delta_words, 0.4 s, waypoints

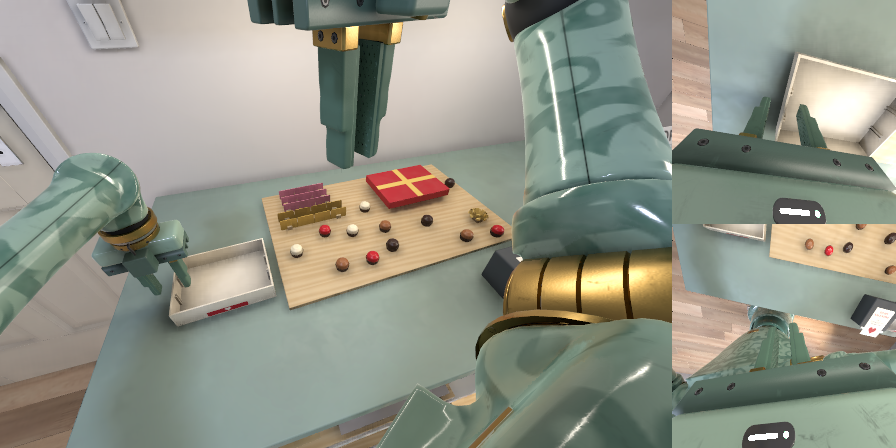R 13 85 187, -1 100 0, 73 0 68, 16. L -299 395 282, 1 100 0, 94 -1 35, 38. Base. Head -46 42. Camera 1237, 0 66 75, 100 0 0

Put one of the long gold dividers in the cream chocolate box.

R left 16 down 61 away 70 cw 26 L left 30 up 42 near 47 cw 1 B500500500 E501500
